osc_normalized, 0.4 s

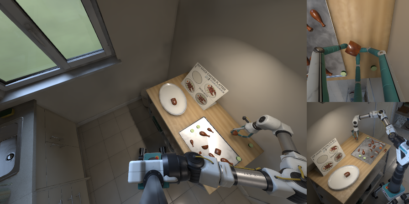R 246 -752 89, 0 0 -100, -16 -99 0, 31, tips 0 -44 199, 10 5 201, -9 6 200. Base. Camera 59 -17 1035, 49 -1 -87, -4 -100 -1

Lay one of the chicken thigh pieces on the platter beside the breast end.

[0.337, 0.500, 0.002, 0.005, 0.005, -0.312, 0.81, 0.000, 0.000, 0.000, 0.000, 0.000, 0.000, 0.000, 0.000, 0.000, 0.000, 0.000, 0.000]
